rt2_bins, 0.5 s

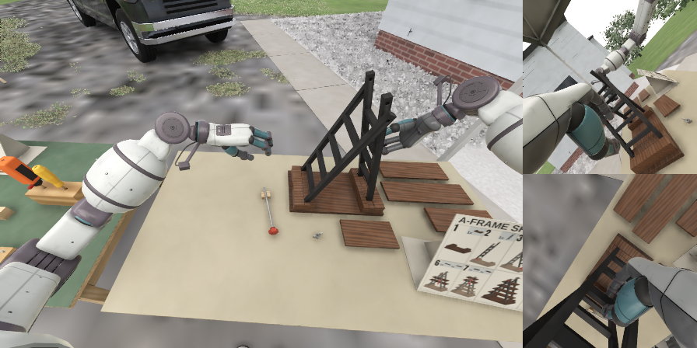R 709 -353 1038, 0 93 -37, 14 -37 -92, 12, tips 22 42 153, 29 76 155, 6 73 154. L 618 43 1044, 30 -52 -80, 1 84 -54, 44, tips 21 -26 153, 30 -90 154, 6 -90 154. Base. Head 4 50. Camera 174 4 1472, 64 4 -77, 6 -100 0

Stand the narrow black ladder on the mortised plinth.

0 129 127 121 128 128 128 255 128 128 128 128 128 128 128 128 128 128 128 128 128 128 128 161 128 128 128 128 128 128 128 128 128 128 128 128 128 128
